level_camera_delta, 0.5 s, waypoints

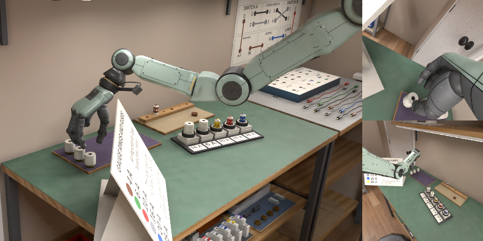R -228 621 1288, 0 100 0, -81 0 -59, 38, tips 19 27 148, 31 85 150, 8 85 149, -13 48 80. Base. Camera 723, 3 38 92, 100 -8 0

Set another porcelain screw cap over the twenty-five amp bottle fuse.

R499548502500500500499t499500500i500500500r500500500 B500500500
